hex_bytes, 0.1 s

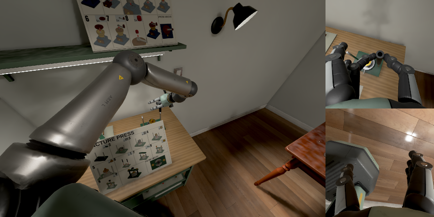R 333 1123 -194, 15 99 4, 69 -7 -72, 126, tips 0 -75 145, 23 74 147, 0 74 147, -23 74 147. L -17 471 620, -44 65 62, 82 1 57, 14, tips 0 17 145, 23 -79 144, 0 -15 147, -23 -80 144. Base. Head 20 41. Camera 1584, 0 65 76, 100 0 0

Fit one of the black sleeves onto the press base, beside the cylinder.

8008008008008008000008008008008008008008008008008008008007E27FE80D800800800FFF800800800800800800800800800800800800800800800800800
